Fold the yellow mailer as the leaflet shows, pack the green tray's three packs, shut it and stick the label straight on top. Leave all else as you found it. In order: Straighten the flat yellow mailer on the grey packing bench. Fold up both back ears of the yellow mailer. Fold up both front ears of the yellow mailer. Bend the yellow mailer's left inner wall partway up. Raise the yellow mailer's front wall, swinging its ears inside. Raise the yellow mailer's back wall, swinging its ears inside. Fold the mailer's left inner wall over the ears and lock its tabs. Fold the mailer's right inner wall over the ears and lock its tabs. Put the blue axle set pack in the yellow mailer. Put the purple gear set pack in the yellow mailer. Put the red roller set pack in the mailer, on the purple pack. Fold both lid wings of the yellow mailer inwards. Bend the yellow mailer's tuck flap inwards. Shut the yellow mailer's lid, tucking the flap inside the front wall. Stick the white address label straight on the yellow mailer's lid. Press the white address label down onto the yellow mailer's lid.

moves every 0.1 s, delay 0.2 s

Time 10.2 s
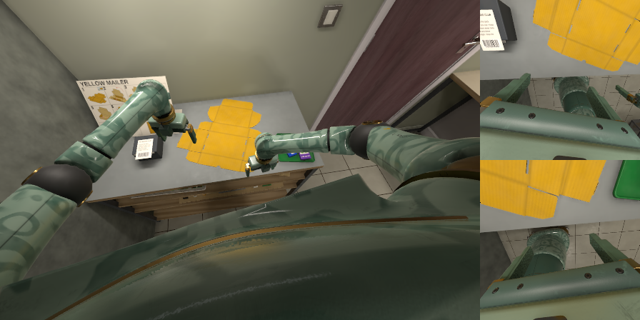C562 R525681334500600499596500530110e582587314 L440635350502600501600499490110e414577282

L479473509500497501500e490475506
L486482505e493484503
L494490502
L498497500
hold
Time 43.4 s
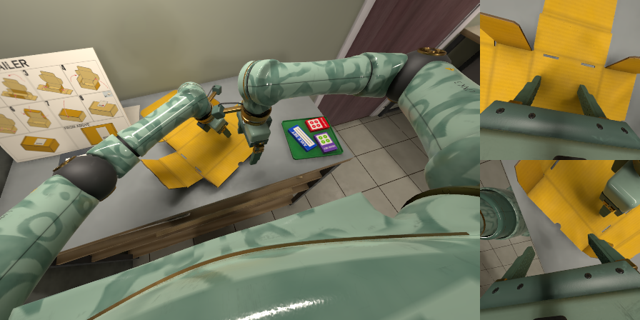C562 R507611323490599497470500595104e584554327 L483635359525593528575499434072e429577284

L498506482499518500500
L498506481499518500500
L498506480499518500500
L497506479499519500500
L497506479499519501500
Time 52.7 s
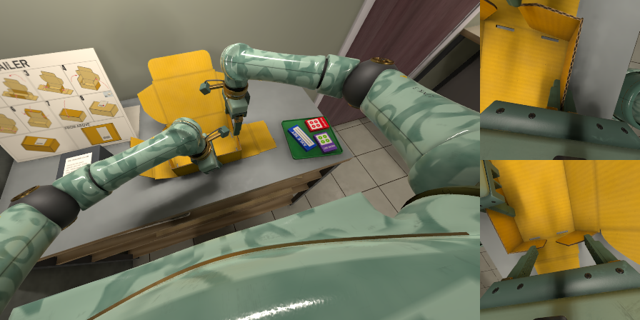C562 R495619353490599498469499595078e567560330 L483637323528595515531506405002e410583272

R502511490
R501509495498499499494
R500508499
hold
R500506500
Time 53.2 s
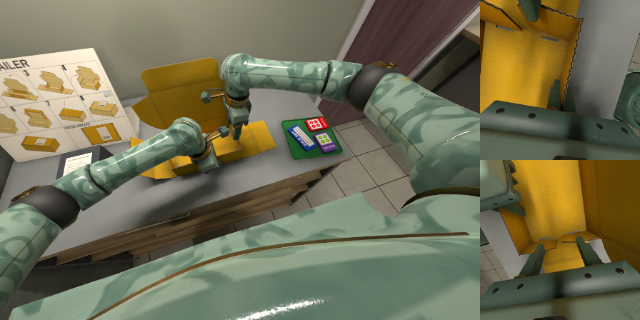C562 R496622347490599496469500595062e570561329 L483637323528595515531506405002e410583272

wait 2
L495485499498500500531
L490463497497500499500
L489446497498500498500
L484450494497499498467
L479461494497496498500
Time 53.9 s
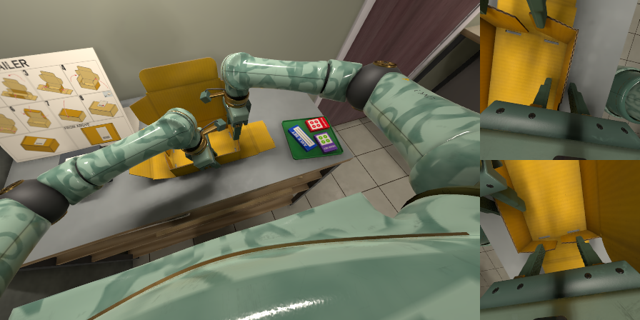C562 R496621347490599496468501595062e570561329 L480627322528595513531503405033e407579273

L476473494497492497500
L474484494497487496500
L473492495497484496500
L471496496497483496500
L469497497497482496500
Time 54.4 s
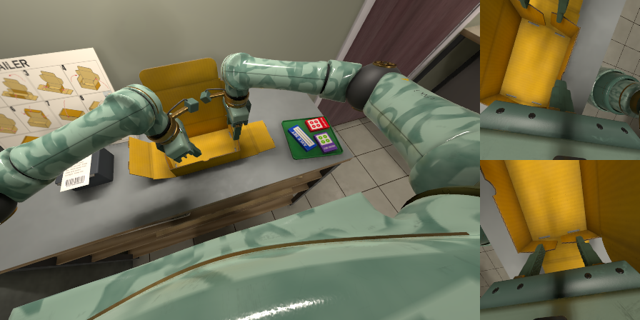C562 R496621347490599496468501595062e570561329 L468611319531594513545497411000e395569271

L466497498497482496500
L465497498497482496500
L464498499497483495500
L462499499497483495500
L462499500497482496500
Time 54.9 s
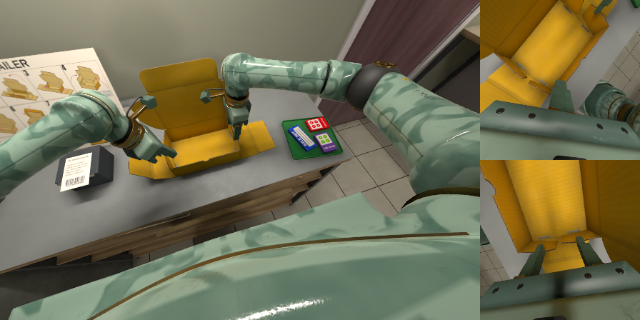C562 R496621347490599496468501595062e570561329 L451609317533592519572489431000e383566257

L462499500497482496500
L463499500498482496500
L464499500498482496500
L463500500497482496500
L464502500497483496500
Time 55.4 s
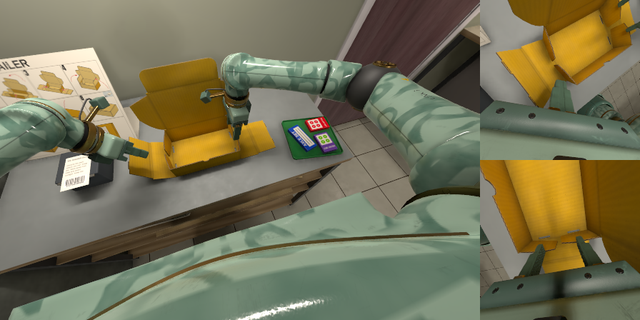C562 R496621347490599496468501595062e570561329 L430609317534590527589479459000e374562242

L463503502498483496500
L463504502498482496500
L470506503497482496500
L480509505497482496500
L493516506498483496500
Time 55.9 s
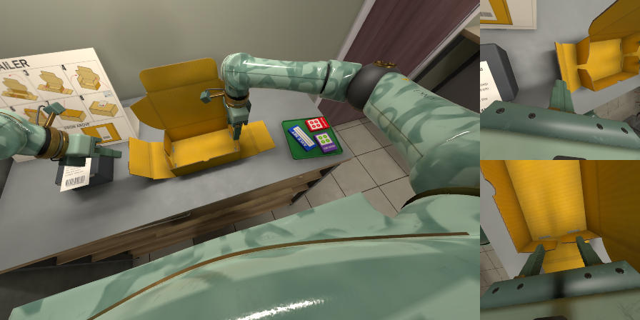C562 R496621347490599496468501595062e570561329 L410610317531589533595470492000e370558231

L502524507498483497500
L511530510497483497500
L515532510498484497500
L511521506499490498500
hold
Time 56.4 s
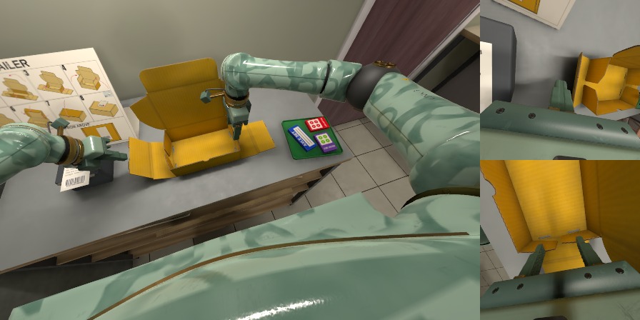C562 R496621347490599495468501595062e570561329 L410622321526589538590463524000e371562232

hold
hold
L516492507501500500500
L532484514502500501500
L536480516503500502500
L532481514503499502520
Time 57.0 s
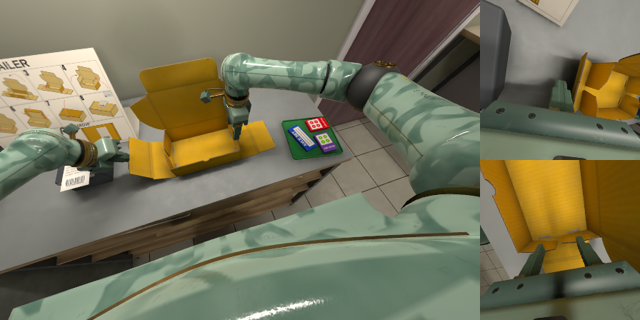C562 R496621347490599496468501595062e570561329 L414624323525588540588462529000e374565235

L527485512505498501500
L525491511506498501534
L522497511507497502500
L521502510508497503510
L528505511507497502500
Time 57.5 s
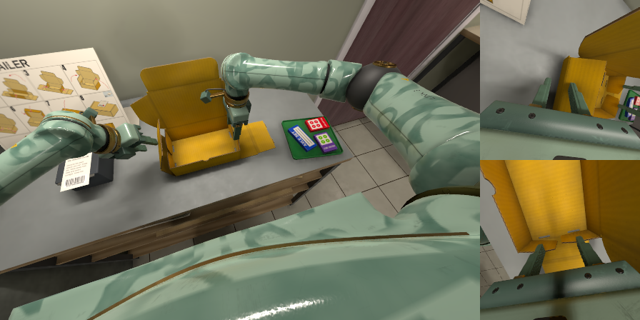C562 R496621347490599496468501595062e570561329 L430616330521586547588462528048e378568245

L533507512506497502503
L525512510503499503500
L513519504500500505500
L504520501497500510500
L500518500495500515494
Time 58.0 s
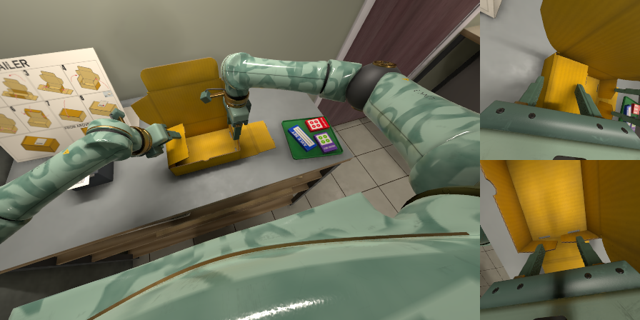C562 R496621347490599496468501595062e570561329 L444619336515581557589464529061e386577252

L496516500497500518500
L494517500500500518494
L492516500502499516500
L491514500502499512491
L492511500501500507500
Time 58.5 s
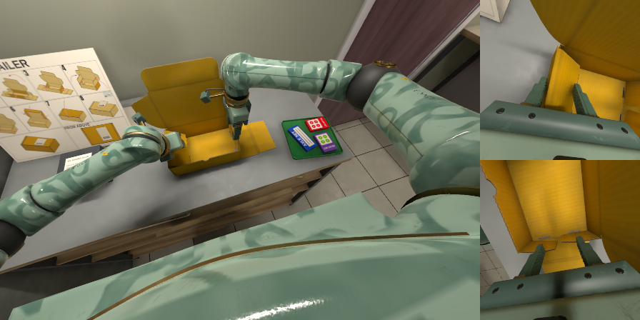C562 R496621347490599496468501595062e570561329 L443628336492584554595489530050e393581259

L494508501500500503497
L496505501
L497502500500500500461
L497500500
hold
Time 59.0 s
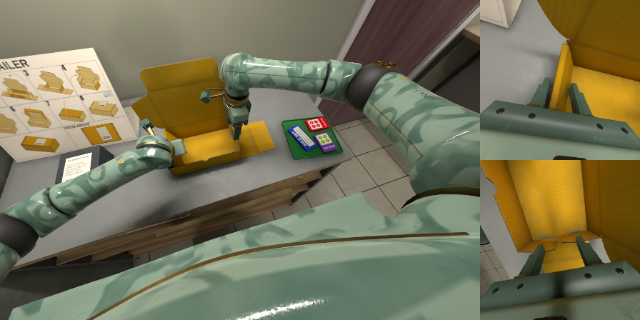C562 R496621347490599496468501595062e570561329 L440633336482581556595500530038e395583259

L500499501
L500499500499499500513
L499499500
L498499500500500500478
L498498500
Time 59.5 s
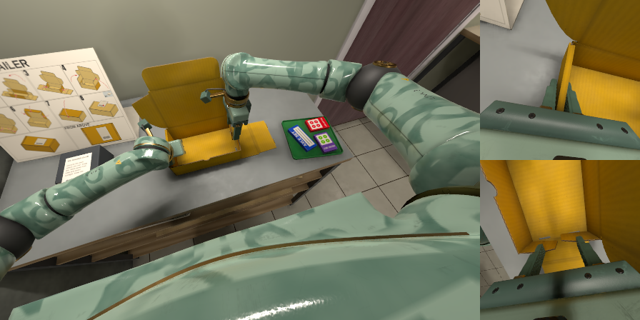C562 R496621347490599496468501595062e570561329 L439633336483581556595500530022e395583258

L498499499
L499499500
hold
hold
L499500500500499500500
hold
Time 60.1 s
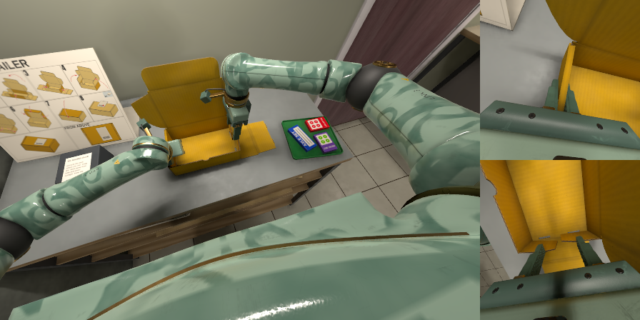C562 R496621347490599496468501595062e570561329 L439632336482581556595500530008e394583258

hold
L499504500500499500510
L498508500500499500504
L499508500
L498509500499499500495
L498512500
L498515500499500501496
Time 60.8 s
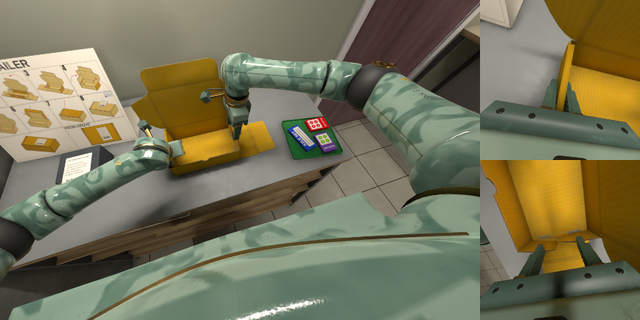C562 R496622347490599496468501595062e569561329 L439633336483581557595499530012e394583258

L498516500
L499515500
hold
L499514500500499500500
hold
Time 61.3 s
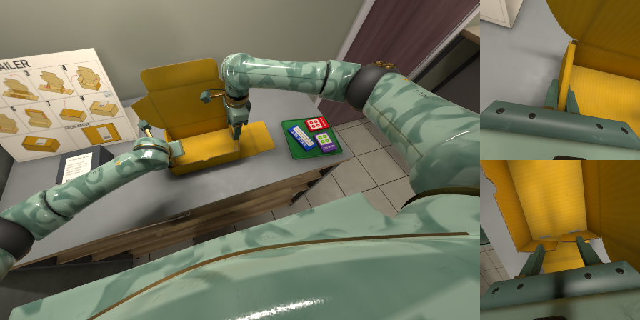C562 R496622348490599495468501595061e569561330 L438634336483581556596500530009e394583258

hold
hold
R500488499 L499510503500500500500
R501472498500502500500 L498507505500501500500
R507472500500508500500 L498506505
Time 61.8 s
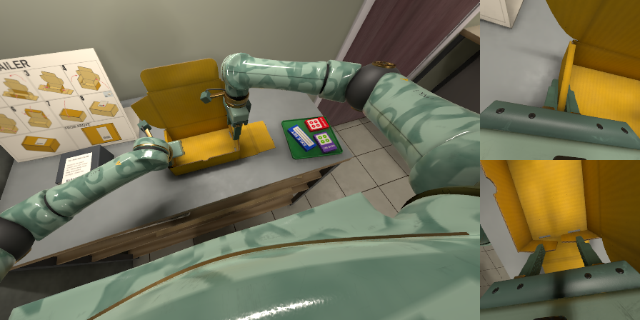C562 R496621347491599495468502595062e569561330 L438634336483581556596500530009e394583258

R515485502499515499460
R518495503499518499460
R518500505499518499460
R519502505499518498474
R519504505499518498500
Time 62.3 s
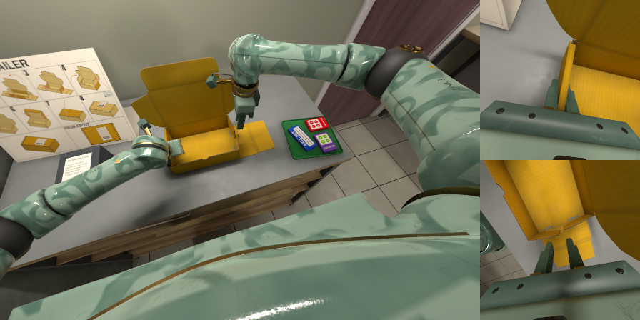C562 R502612347491600497490502599022e576554330 L438634337484581556596500529009e394583258

R519506506500517499500
R520508506500517499500
R520509506499518499500
R519509506499518498500
R518510506499518498500
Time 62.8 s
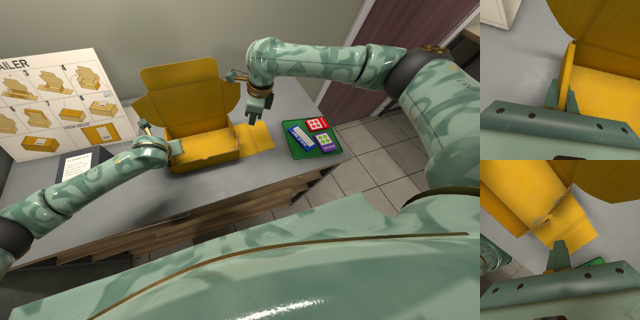C562 R513615350492600499524503597000e584553328 L438634337484581556596500529009e394583258

R518512506499518499500
R518512506500517499500
R518513506500517498500
R516513506499518499500
R515513507499518499500
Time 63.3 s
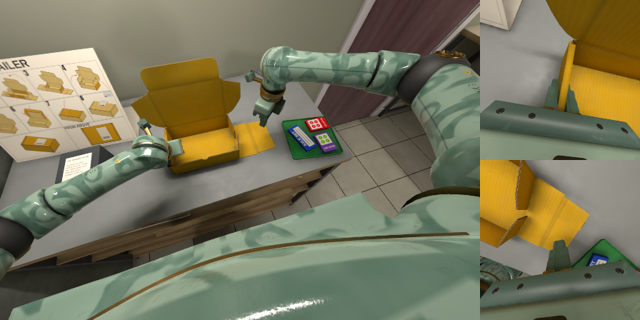C562 R523620353495600500555503584000e591554325 L438634337484581556596500529009e394583258

R513513506500518499500
R513514506500518498500
R512514506500517498500
R510515506500517499500
R509518505499518499500
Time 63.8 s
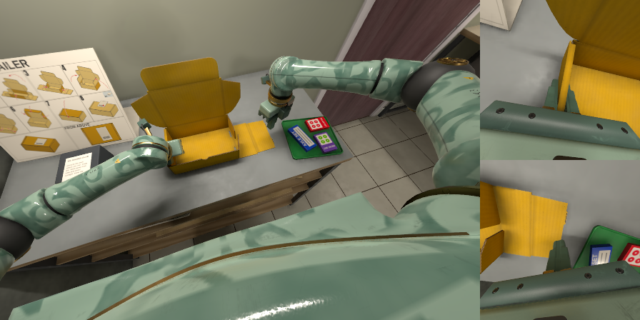C562 R531628356498600500580502560000e594556323 L438634337484581556596500529009e394583258

R507519504499517499500
R503519502500511499500
R500518501
R500511500
R500504500
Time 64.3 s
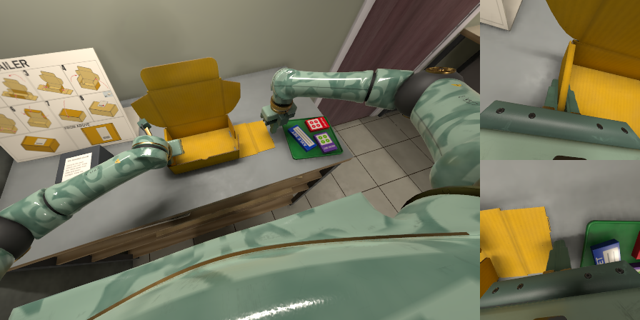C562 R534638358500600500593500537000e593559322 L438634337484581556596500529009e394583258

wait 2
R495503499500500500500
R490502499500501500500
R489501499
R493500499501500501500
R496497500507500504500
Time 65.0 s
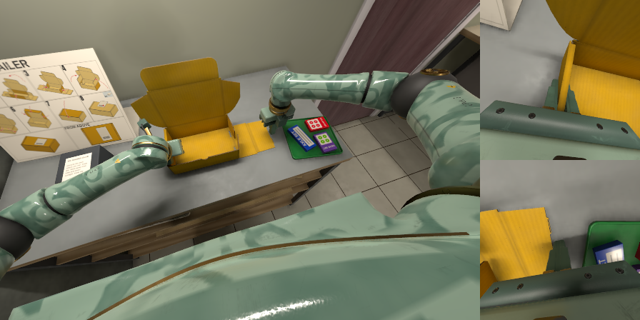C562 R533638358500600500593500536000e591561323 L438634337483581556596500529009e394583258

R496494499514500506500
R496491499517499507500e523496489
R495489499516500508500
R494488497510507507500
R493487496504512507500
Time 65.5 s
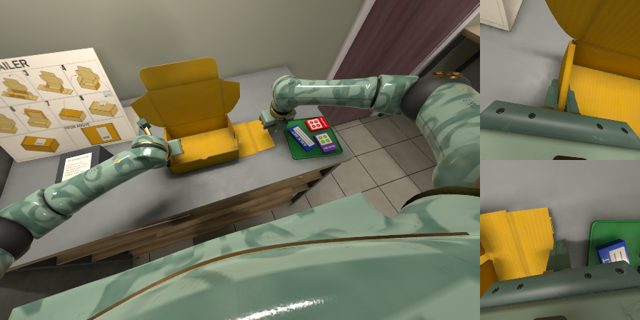C562 R532637358495598517594499535000e597560320 L437634337483581556596500528009e394583258

R490486496499508512500
R487486497496501517500
R485490497494497518500
R484495498495496518500
R483497499496497516500
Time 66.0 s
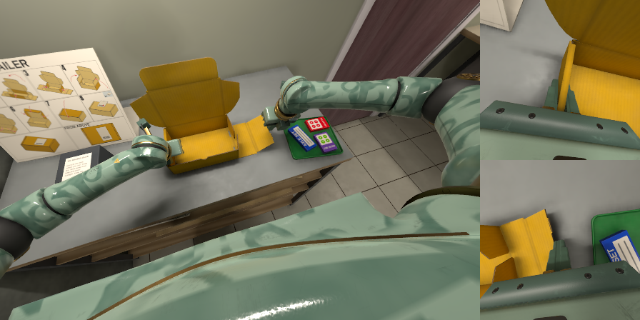C562 R529630357480595525596514524000e604558316 L437634337483581556596500529009e394583258

R481497499497498512500
R476486498500500507500
R470476495
R466474494503501501500
R465477495504501502520
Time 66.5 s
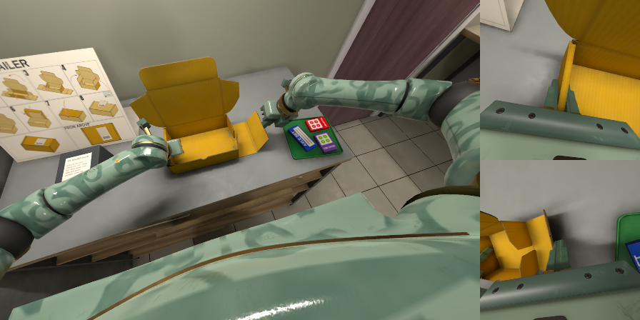C562 R521626356457589519589537526000e606559314 L437634337483581556596500529009e394583258

R468483495505502502500
R472489496506502502540
R475497497508503502530
R476502497508503502512e484510505
R470504494507503503500e478512506
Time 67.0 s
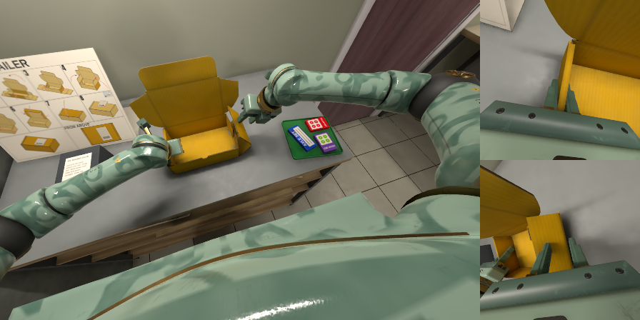C562 R504615353456586527589538526046e597560320 L437634337482581556595500530009e394583258

R465506492507503502503
R475513494505502499500
R488518497502500496500
R497520499503500490500
R501518500505500485495
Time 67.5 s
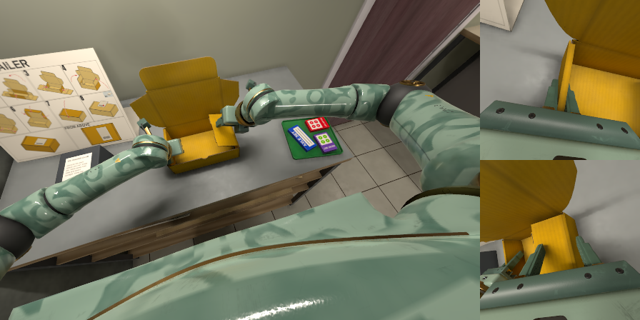C562 R490619351456580540589537526061e586567323 L438634337483581556596500530009e395583258

R503516502507500483500
R505515504509501485494
R506515505510501488500
R507514505510501491491
R506511505506500494500
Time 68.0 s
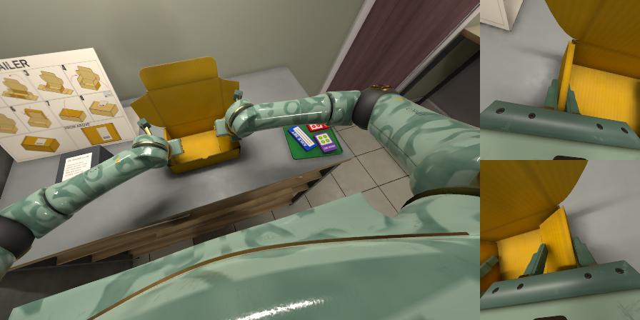C562 R490628351476584549595511528050e575571324 L438634337483581556596500529009e395583258

R504508504502500498497e499500501
R503505503
R503502502500500499461
R502500501
R503500501
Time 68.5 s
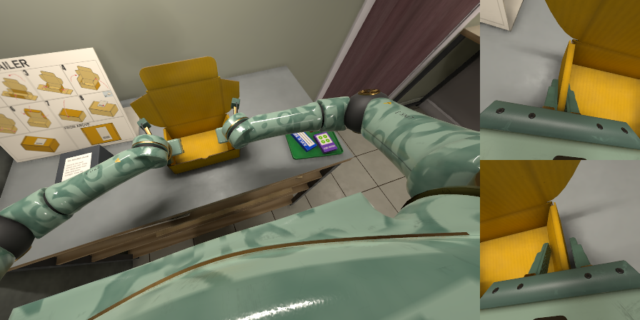C562 R493633353483580557596501528038e572573324 L438634337483581556596500529009e394583258

hold
R500499500499501500513
R500499501
R501499501499500500495 L501506499
R502499501500500499478
